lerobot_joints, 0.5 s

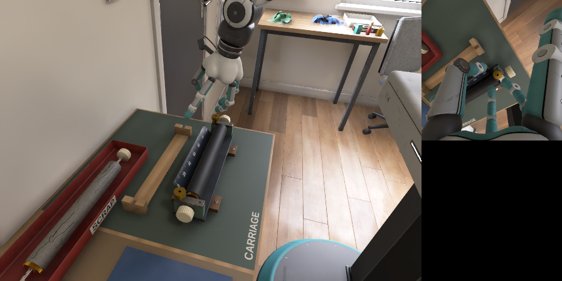R joints 13 26 121 -1 18 167, 555 -114 131, 24 -6 -97, -97 -2 -24, 42, tips 0 -29 147, 111 -36 131, 17 23 146, -17 23 147, -113 -37 129. Torso joints 727. Base. Camera 398 515 495, 19 -77 -61, -96 -27 4
{"j1.pos": 12.9, "j2.pos": 26.2, "j3.pos": 120.9, "j4.pos": -1.1, "j5.pos": 18.3, "j6.pos": 167.3, "grip.pos": 27, "thumb_x.pos": 0.0, "thumb_y.pos": -29.2, "thumb_z.pos": 146.5, "index_x.pos": 111.3, "index_y.pos": -35.9, "index_z.pos": 130.8, "middle_x.pos": 17.1, "middle_y.pos": 23.3, "middle_z.pos": 146.4, "ring_x.pos": -17.0, "ring_y.pos": 23.3, "ring_z.pos": 146.5, "little_x.pos": -112.8, "little_y.pos": -36.7, "little_z.pos": 129.3, "t1.pos": 727.0, "forward.pos": 0.0, "left.pos": 0.0, "turn_left.pos": 0.0}

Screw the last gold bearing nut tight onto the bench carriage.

{"j1.pos": 11.9, "j2.pos": 21.3, "j3.pos": 131.4, "j4.pos": -2.7, "j5.pos": -2.7, "j6.pos": 167.4, "grip.pos": 32, "thumb_x.pos": 0.0, "thumb_y.pos": -32.8, "thumb_z.pos": 146.5, "index_x.pos": 113.6, "index_y.pos": -37.1, "index_z.pos": 128.4, "middle_x.pos": 19.3, "middle_y.pos": 26.2, "middle_z.pos": 146.4, "ring_x.pos": -19.2, "ring_y.pos": 26.2, "ring_z.pos": 146.6, "little_x.pos": -112.7, "little_y.pos": -36.7, "little_z.pos": 129.5, "t1.pos": 727.0, "forward.pos": 0.1, "left.pos": 0.0, "turn_left.pos": 0.0}
